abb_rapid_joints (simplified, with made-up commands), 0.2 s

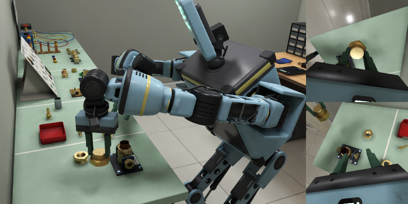R joints 125 30 -72 119 -115 87 62, 527 -46 162, 59 27 -76, 41 -91 0, 55. L joints 138 8 -93 36 -81 103 83, 677 158 162, 0 2 -100, 82 -57 -1, 40. Torso joints 327. Base. Camera 898 894 655, -43 -81 -40, -88 47 2
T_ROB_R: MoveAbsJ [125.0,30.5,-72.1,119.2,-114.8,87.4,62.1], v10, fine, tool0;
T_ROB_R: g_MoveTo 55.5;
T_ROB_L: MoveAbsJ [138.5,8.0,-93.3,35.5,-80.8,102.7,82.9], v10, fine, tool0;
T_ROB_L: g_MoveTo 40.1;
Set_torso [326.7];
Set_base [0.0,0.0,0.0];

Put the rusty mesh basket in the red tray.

T_ROB_R: MoveAbsJ [123.9,25.1,-73.1,117.9,-116.2,86.0,61.6], v300, fine, tool0;
T_ROB_L: MoveAbsJ [138.6,8.0,-93.2,35.5,-80.7,102.8,83.2], v10, fine, tool0;
T_ROB_L: g_MoveTo 27.8;
Set_base [-0.2,0.1,0.0];
